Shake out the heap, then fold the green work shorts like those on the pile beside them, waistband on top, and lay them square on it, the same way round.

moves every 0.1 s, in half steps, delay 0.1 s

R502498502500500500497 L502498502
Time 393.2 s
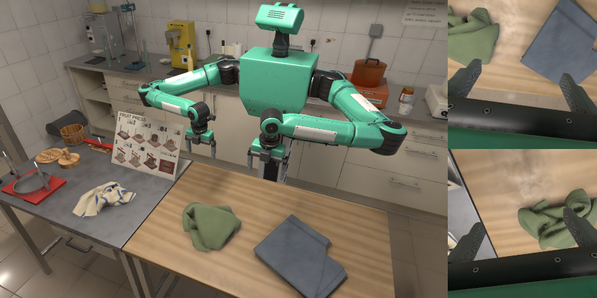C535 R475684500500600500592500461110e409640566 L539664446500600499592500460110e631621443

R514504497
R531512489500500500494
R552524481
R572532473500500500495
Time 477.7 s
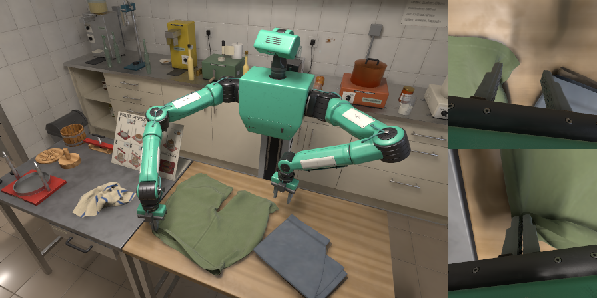C535 R426743444499600495599501489003e421658536 L566730477500600500584500445054e640630446

L498500500
hold
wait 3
L500500502
L500510502500498500500e500518498
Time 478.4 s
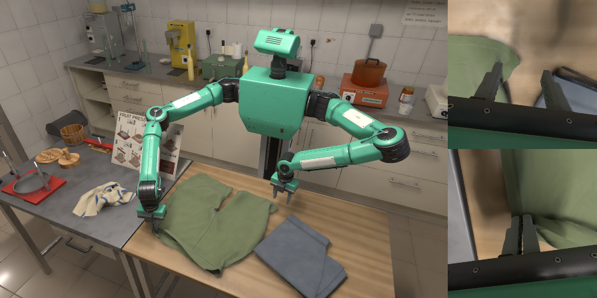C535 R426743444499600495599501489003e421658536 L565730477500600500584500445054e640630446

L500522500500496500496e500536498
L498536500500492500500
L496544500500490500497
L494550501500490500500
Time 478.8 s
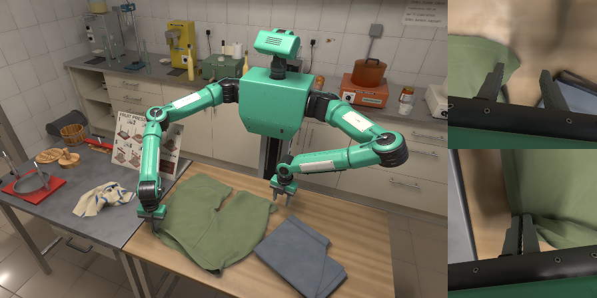C535 R426743444499600495599501489003e421658536 L565735477500600500585500448050e640635445

L494548501500490500500
L496538500500490500500
L498526500
L500512502500498500500
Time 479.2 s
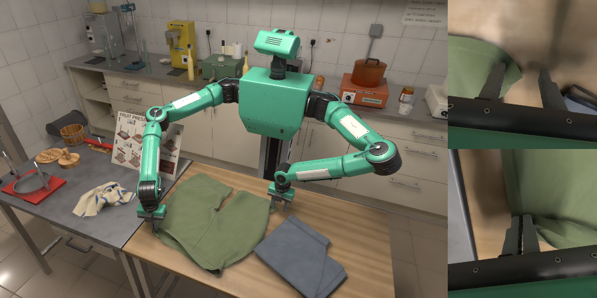C535 R426743444499600495599501489003e421658536 L564745477500600500589500454047e636643444

hold
hold
hold
hold
hold
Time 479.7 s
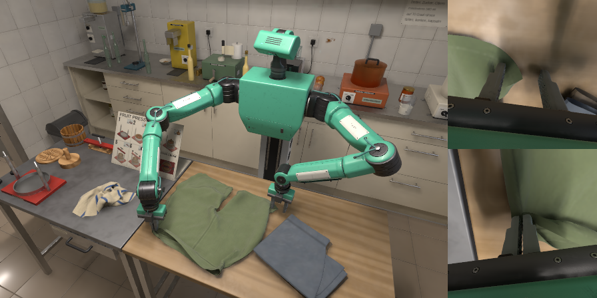C535 R426743444499600495599501489003e421658536 L563745477499600501589501455047e637643444

L502508502498500498490
hold
Re504504498 Le498514500
hold
L504508500500500496491
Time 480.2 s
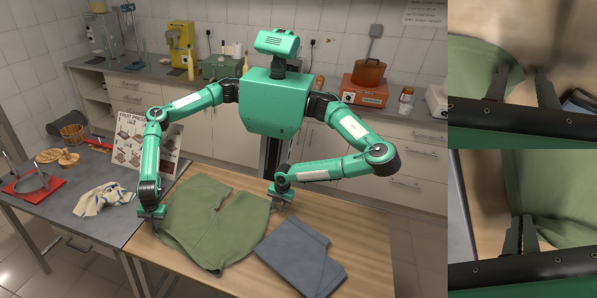C535 R426743445499600495599501489003e421658536 L563745477499600500589501455037e637645444

hold
L506508499500498496490
hold
L506508499500500498500
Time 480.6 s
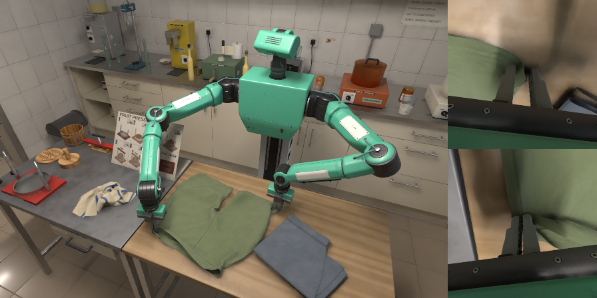C535 R426743445499600495599501489003e421658536 L563745477499600500589501455019e637645444

hold
L506508499498500498491
hold
L506508499500500496497
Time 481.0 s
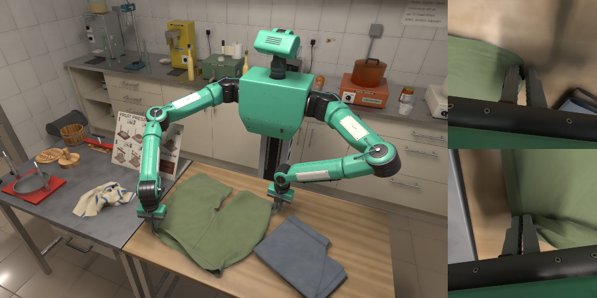C535 R426743445499600495599501489003e421658536 L563745477499600500589501455010e637645444

hold
L506508501
hold
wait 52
L508498501500494498500
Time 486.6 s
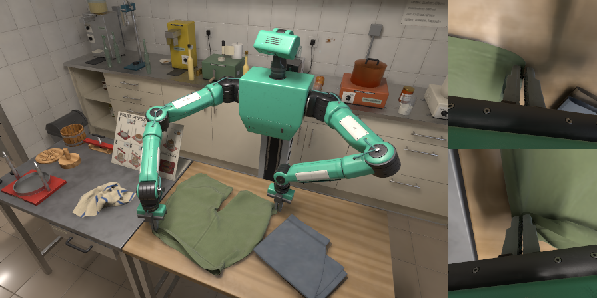C535 R426743445499600495599501489003e421658536 L563745477500600500589500455007e637644444

L512488503500490498500
L514478503500486500495
L516474504500480500500
L518482504500478500500
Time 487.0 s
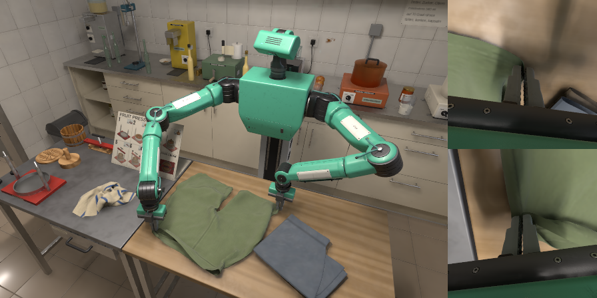C535 R426743444499600495599501489003e421658536 L565743477500600500592500461002e639644445

L522492504500476498500
L524498504500476498500
L526500504500476500500
L531502505500474500500
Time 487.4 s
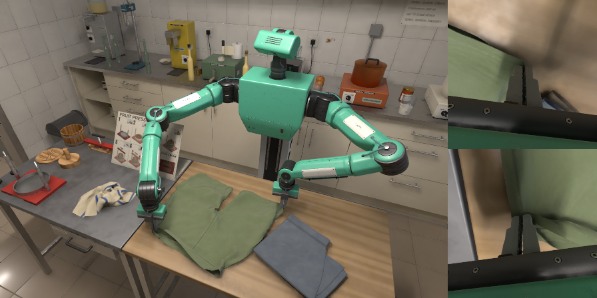C535 R426743444499600495599501489003e421658536 L569741477501600500597499478002e645643446

L535504507500476500500
L529506505500480500500
L520506504500486500500
L512502503
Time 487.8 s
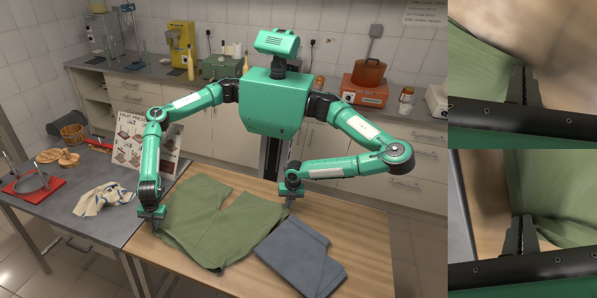C535 R426743444499600495599501489003e421658536 L575742478500600500600500494002e653645449

hold
hold
L500500502
hold
L500500502500500500531
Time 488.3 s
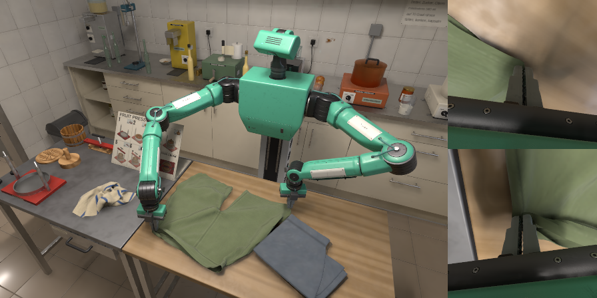C535 R426743444499600495599501489003e421658536 L576742478500600500600500497002e654646449

hold
L502498502
hold
hold
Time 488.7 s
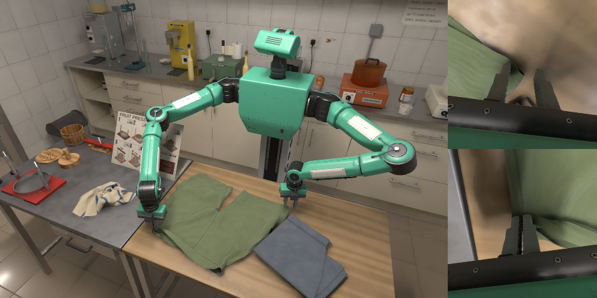C535 R426743444499600495599501489003e421658536 L576742478500600500600500497033e654646449

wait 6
L500494502
L502472502
L504448502498502500503e509466505
L504434504498508500500
